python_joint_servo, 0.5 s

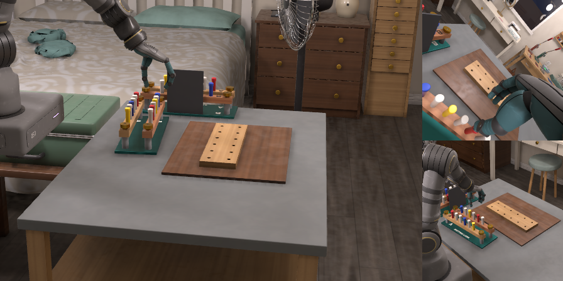R joints 24 15 61 124 -70 33 87, 433 197 159, 0 0 -100, 100 4 0, 42, tips 13 11 105, 18 66 105, 4 65 106. Torso joints 515. Base. Camera 834 -1588 662, -13 93 -34, 99 15 2
arm.servo_j([0.411, 0.264, 1.067, 2.173, -1.222, 0.581, 1.524])
arm.gripper.move(0.042)
arm.move_thumb(0.013, 0.011, 0.105)
arm.move_index(0.018, 0.066, 0.105)
arm.move_middle(0.004, 0.065, 0.106)
torso.move(0.515)
base.move(0.000, 0.000, 0.000)

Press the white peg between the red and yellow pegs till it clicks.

arm.servo_j([0.581, 0.094, 1.206, 2.151, -0.874, 0.551, 1.230])
arm.gripper.move(0.040)
arm.move_thumb(0.012, 0.013, 0.104)
arm.move_index(0.018, 0.065, 0.106)
